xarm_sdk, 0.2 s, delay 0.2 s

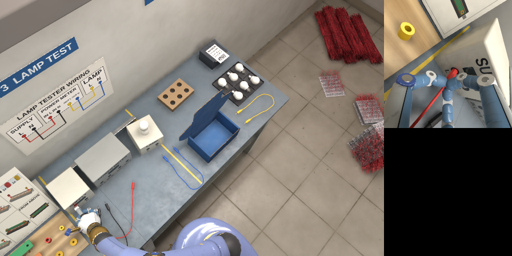R 523 420 41, 79 18 -59, 48 -78 40, 2, tips 0 -10 131, 4 3 127, -11 5 133. Base. Camera 93 230 1437, 33 -29 -90, -54 -84 7
arm.set_servo_cartesian([523.1, 419.6, 40.6, 146.1, -44.7, 56.7])
arm.set_gripper_position(12)
arm.move_thumb(0.0, -10.5, 131.1)
arm.move_index(4.1, 2.8, 127.1)
arm.move_middle(-10.5, 5.0, 133.1)
base.move(0.0, 0.0, 0.0)

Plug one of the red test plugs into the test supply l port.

arm.set_servo_cartesian([517.7, 418.2, 40.7, 145.9, -45.0, 56.7])
arm.set_gripper_position(161)
arm.move_thumb(0.0, -22.4, 132.9)
arm.move_index(18.3, 10.7, 133.2)
arm.move_middle(-18.9, 11.1, 132.7)
base.move(0.5, 0.1, -0.1)
